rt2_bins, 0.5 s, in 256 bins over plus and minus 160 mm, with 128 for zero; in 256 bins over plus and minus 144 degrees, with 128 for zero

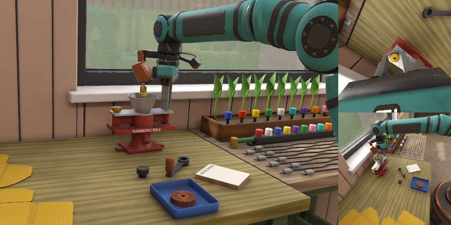R 864 170 136, 0 0 -100, -87 50 0, 35. Camera -184 552 372, 91 -34 -23, -34 -94 7

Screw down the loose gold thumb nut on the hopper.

0 128 128 128 128 128 112 255
